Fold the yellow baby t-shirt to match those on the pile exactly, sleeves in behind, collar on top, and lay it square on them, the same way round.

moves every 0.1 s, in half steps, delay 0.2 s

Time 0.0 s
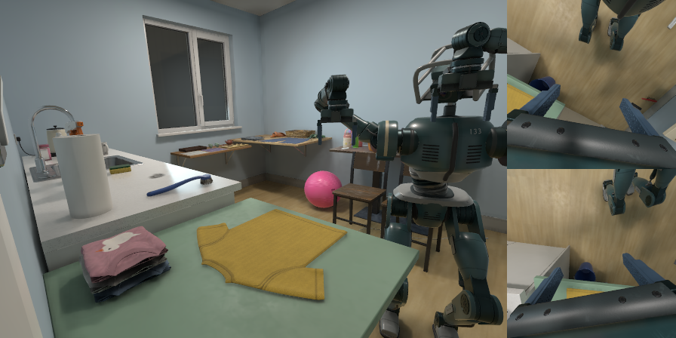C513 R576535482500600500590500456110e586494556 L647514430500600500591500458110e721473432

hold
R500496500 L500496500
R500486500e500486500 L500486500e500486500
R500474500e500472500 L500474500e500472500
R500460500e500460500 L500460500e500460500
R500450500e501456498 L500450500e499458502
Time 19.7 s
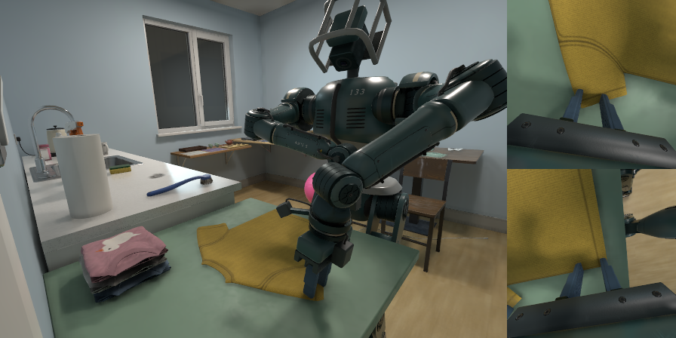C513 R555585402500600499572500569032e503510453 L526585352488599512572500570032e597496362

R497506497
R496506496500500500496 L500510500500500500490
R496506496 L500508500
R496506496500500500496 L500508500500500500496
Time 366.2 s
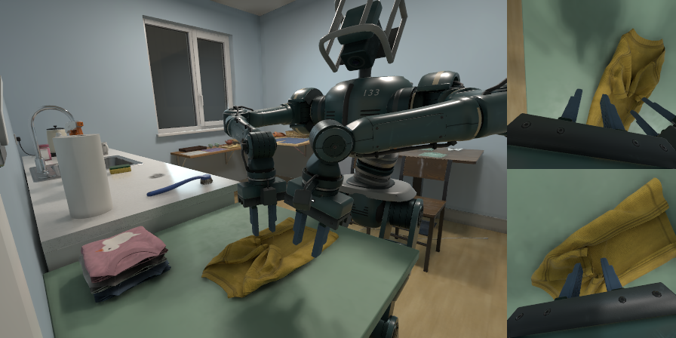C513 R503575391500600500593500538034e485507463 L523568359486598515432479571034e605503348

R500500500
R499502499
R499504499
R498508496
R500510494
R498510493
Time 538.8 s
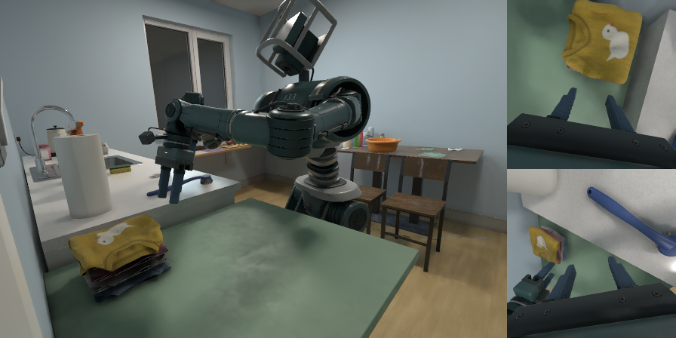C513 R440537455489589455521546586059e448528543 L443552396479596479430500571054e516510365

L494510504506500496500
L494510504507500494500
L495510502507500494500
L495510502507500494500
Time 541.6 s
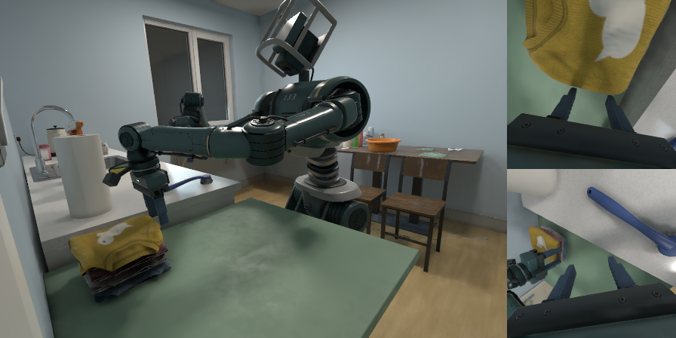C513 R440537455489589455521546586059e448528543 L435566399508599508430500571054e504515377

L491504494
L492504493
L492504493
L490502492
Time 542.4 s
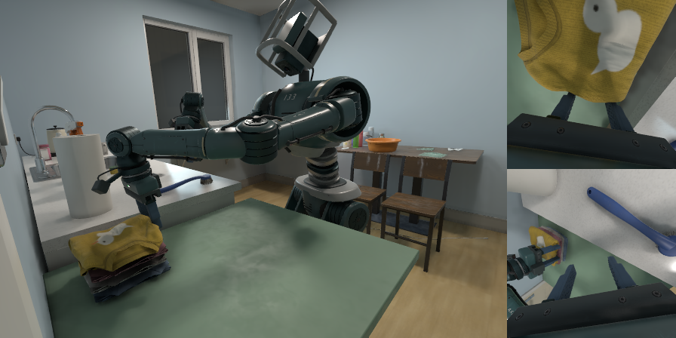C513 R440537455489589455521546586059e448528543 L432568396510599510430500571054e501515381

hold
hold
L503500503
L508498507
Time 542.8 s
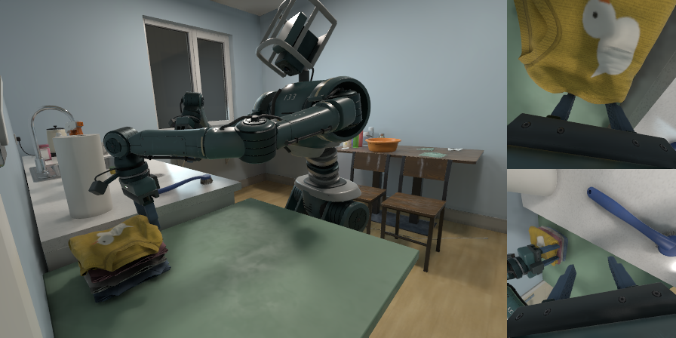C513 R440537455489589455521546586059e448528543 L431568395510599510430500571054e501515382

L513496511
L518492514498500499500
L520488510494500504500
L519484507493500508500
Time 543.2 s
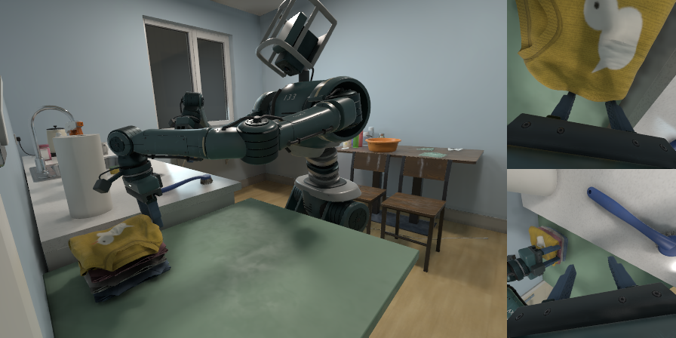C513 R440537455489589455521546586059e448528543 L433568397510599510430500571054e502515380

L516482504490500509500
L512480503489500511500
L511480500489500513500
L510480497489500511500
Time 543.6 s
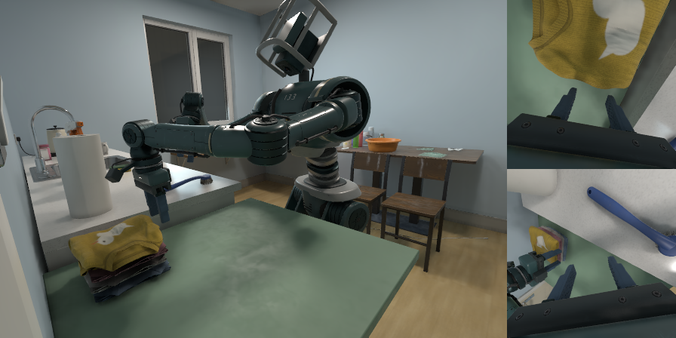C513 R440537455489589455521546586059e448528543 L437564398504600504430500571054e506515375

L510480497489500511500
L510480497489500511500
L512482496489500511500
L512484498489500511500
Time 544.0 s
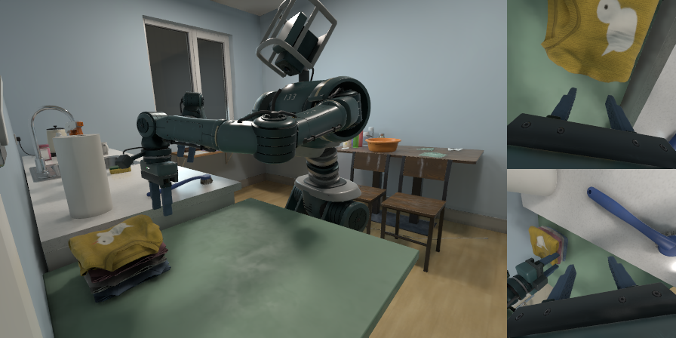C513 R440537455489589455521546586059e448528543 L439560398496600496430500571054e509513371

L510484495489500513500
L510482495489500513500
L511482494487500510500
L510484495487500510500
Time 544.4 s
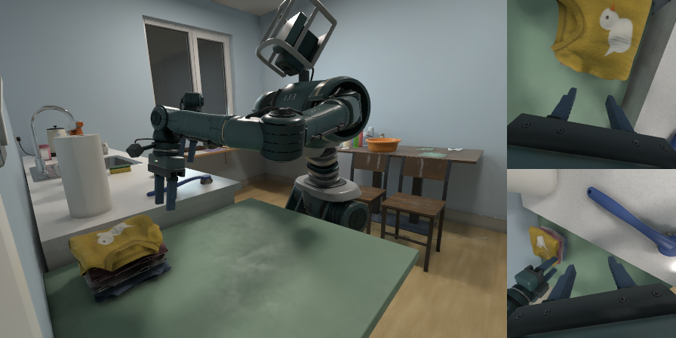C513 R440537455489589455521546586059e448528543 L441556397487598488430499572054e513512368

L508486497490500509500
L508490497493500508500
L506494496496500505500
L503496497497500503500
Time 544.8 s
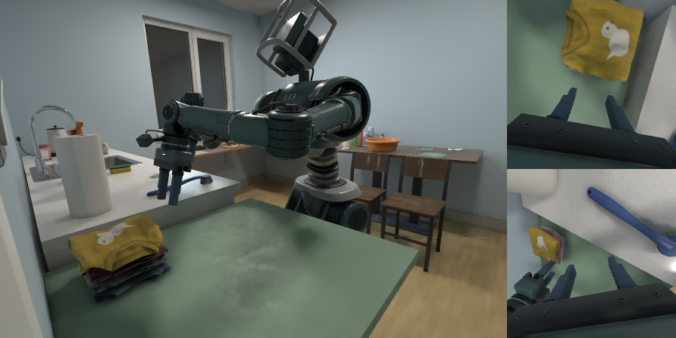C513 R440537455489589455521546586059e448528543 L443553396480596480430500572054e516510365

hold
hold
hold
L504498500500500500516
L510496497
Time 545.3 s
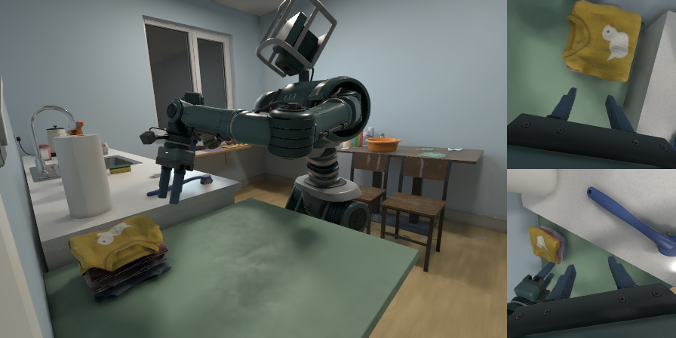C513 R440537455489589455521546586059e448528543 L443552396478595478430500572054e517510365

L522492494501502498500
L532488491503504497500
L544482487503506497500
L554478483503506497500
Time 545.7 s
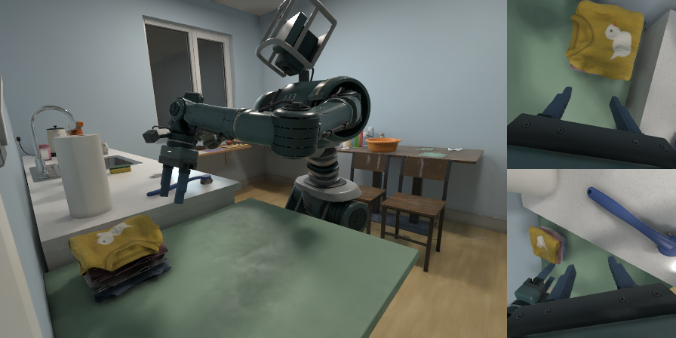C513 R440537455489589455521546586059e448528543 L447551395478595479431500572070e518510363

L561478481501506496500
L563480482501506496500
L561482481503508497500
L563486477504508495500
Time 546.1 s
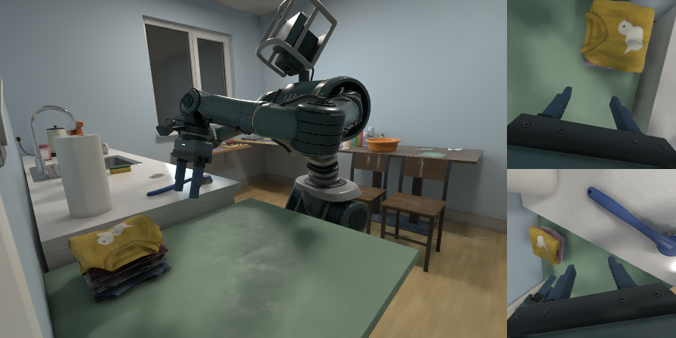C513 R440537455489589455521546586059e448528543 L458547392479596482434500575070e527508358

L563488477504506495500
L563490477502506494500
L562490475503508493500
L562490475505508493500
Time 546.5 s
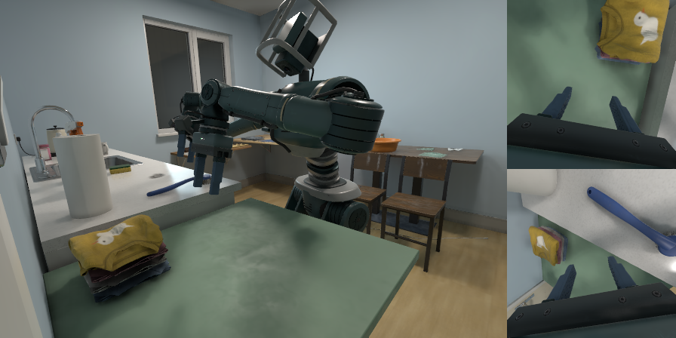C513 R440537455489589455521546586059e448528543 L471544387481597485438500578070e539507353

L562492475505508493500
L563492476505508493500
L563494476505508493500
L562494473505508493500
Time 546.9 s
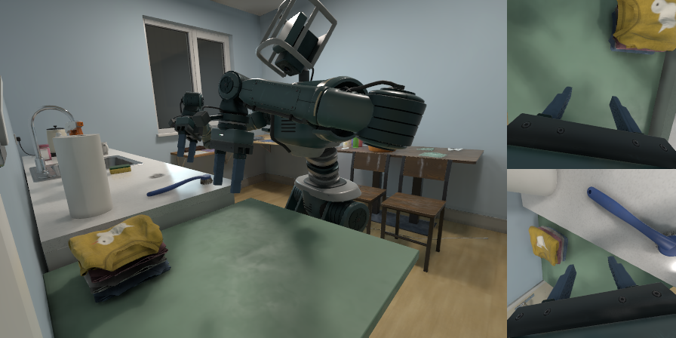C513 R440537455489589455521546586059e448528543 L484542382485598489443500582070e553505350

L562496475503508493500
L559496476503508493500
L551496479502506494500
L542498482501504496500
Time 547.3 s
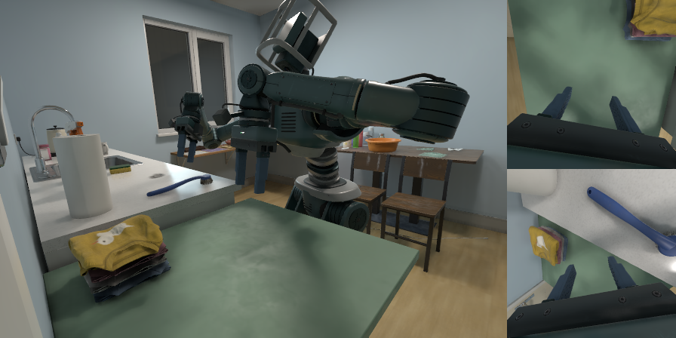C513 R440537455489589455521546586059e448528543 L497541377488599493448500585070e568503349

L526500489501504496500
L516500493
L508500497
hold
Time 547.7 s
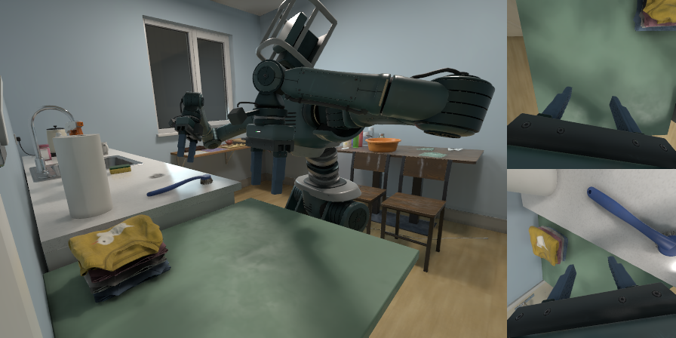C513 R440537455489589455521546586059e448528543 L504540374491599495451500587070e578502351

hold
hold
hold
hold
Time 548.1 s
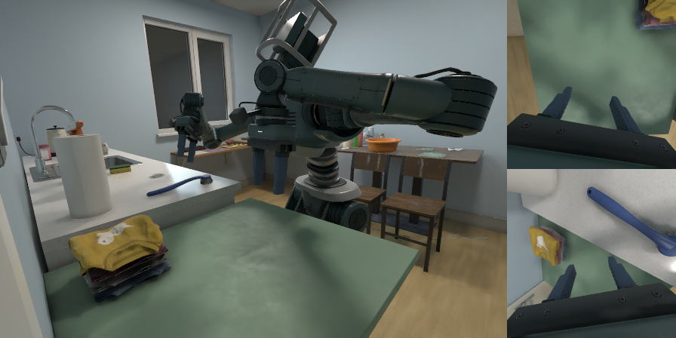C513 R440537455489589455521546586059e448528543 L505540373491599495451500587070e579502351

hold
hold
hold
hold
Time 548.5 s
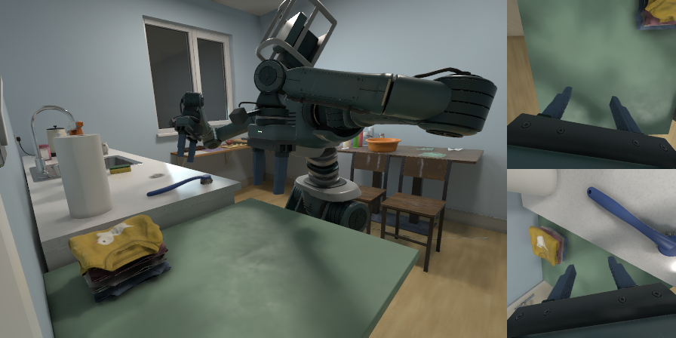C513 R440537455489589455521546586059e448528543 L505540373491599495451500587070e579502351

hold
hold
hold
hold
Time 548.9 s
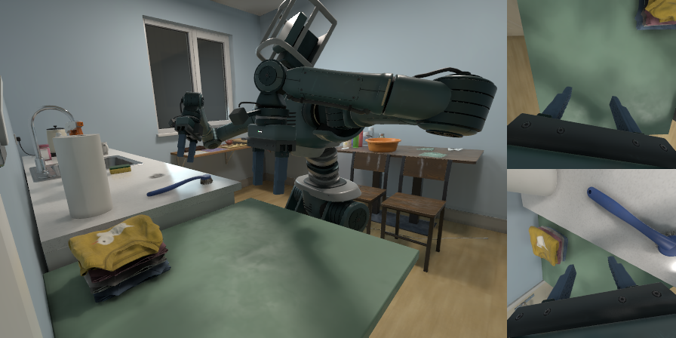C513 R440537455489589455521546586059e448528543 L505540373491599495451500587070e579502351

done
